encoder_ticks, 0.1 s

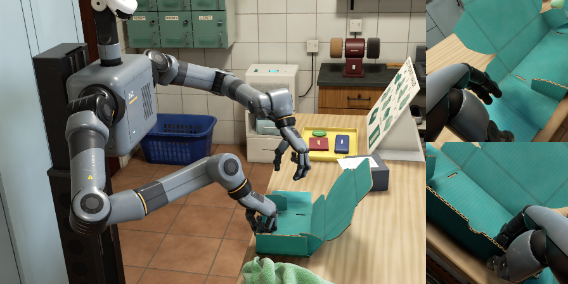R joints 16 57 -35 124 32 -71 48, 521 -206 876, -8 0 -100, 99 12 -8, 0, tips 16 39 122, 24 53 123, 6 52 123, -14 42 57. L joints 46 53 -51 111 65 -63 45, 559 64 930, -28 -23 -93, -90 39 17, 53, tips 17 -15 124, 27 -85 125, 6 -85 125, -13 -40 66. Torso joints 659. Base. Camera 748 -1454 1688, -24 89 -39, 97 24 -5
2230,2696,1645,3455,2413,1237,2590,0,16,39,122,24,53,123,6,52,123,-14,42,57,2573,2654,1467,3312,2787,1334,2559,53,17,-15,124,27,-85,125,6,-85,125,-13,-40,66,659,0,0,2048

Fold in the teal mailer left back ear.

2228,2690,1635,3440,2412,1243,2587,0,21,69,107,23,38,117,6,37,115,-13,42,56,2529,2650,1485,3306,2725,1396,2636,51,17,-16,123,27,-81,125,6,-81,125,-13,-40,66,658,0,0,2048
